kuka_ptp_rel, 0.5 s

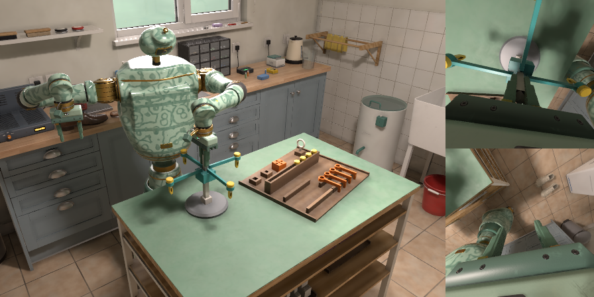R joints 107 84 -75 123 163 -144 98, 336 -394 274, -2 0 -100, 1 -100 0, 60. L joints 103 12 -90 62 133 -115 16, 581 77 205, 0 0 -100, -95 -32 0, 13. Torso joints 338. Base. Camera 1763 -230 904, -84 27 -47, 31 95 -1

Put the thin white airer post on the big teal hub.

R: PTP_REL {A1 -0.12, A2 0.19, A3 0.01, A4 0.21, A5 -0.23, A6 0.25, A7 -0.21}
L: PTP_REL {A1 0.54, A2 -0.09, A3 0.10, A4 -0.09, A5 0.94, A6 -0.73, A7 0.47}
L: GRIP(32.2)
SET_torso({t1 0.9})
